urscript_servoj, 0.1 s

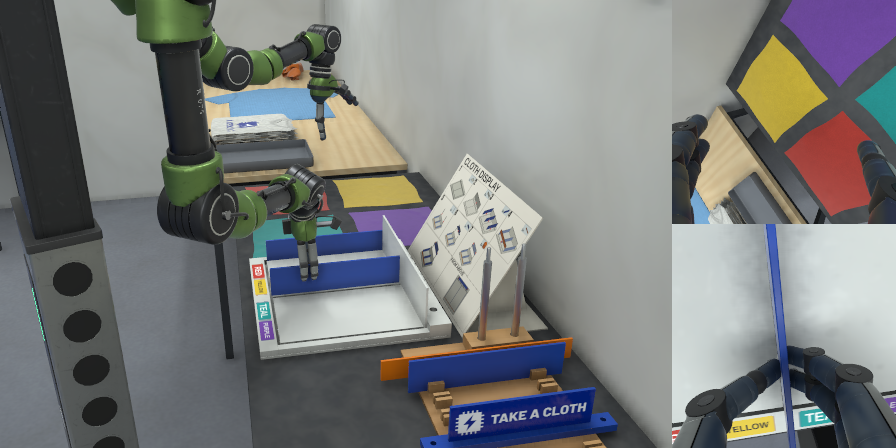R joints -34 -6 90 22 -56 134, 386 6 77, 1 -11 -99, -33 -94 10, 0, tips 0 -9 144, 12 7 147, -12 7 146. L joints 19 41 60 0 -110 -1, 714 438 294, 48 15 -87, -82 -27 -50, 126, tips 0 75 145, 12 -74 147, -12 -74 147. Torso joints 837. Base. Camera -207 -1196 795, 44 80 -41, 87 -49 -2
servoj([-0.5858, -0.1060, 1.5643, 0.3843, -0.9742, 2.3416]) # right
rq_move(255) # right
set_thumb([0.000, -0.009, 0.144]) # right
set_index([0.012, 0.007, 0.147]) # right
set_middle([-0.012, 0.007, 0.146]) # right
servoj([0.3316, 0.7100, 1.0433, -0.0021, -1.9255, -0.0161]) # left
rq_move(0) # left
set_thumb([0.000, 0.075, 0.145]) # left
set_index([0.012, -0.074, 0.147]) # left
set_middle([-0.012, -0.074, 0.147]) # left
set_torso([0.837])
set_base([0.000, 0.000, 0.0000])

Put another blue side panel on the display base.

servoj([-0.5868, -0.0997, 1.5515, 0.3725, -0.9706, 2.3428]) # right
set_thumb([0.000, 0.011, 0.133]) # right
set_index([0.012, -0.014, 0.135]) # right
set_middle([-0.012, -0.011, 0.138]) # right
servoj([0.3317, 0.7094, 1.0445, -0.0020, -1.9259, -0.0162]) # left
set_base([0.000, 0.000, -0.0003])
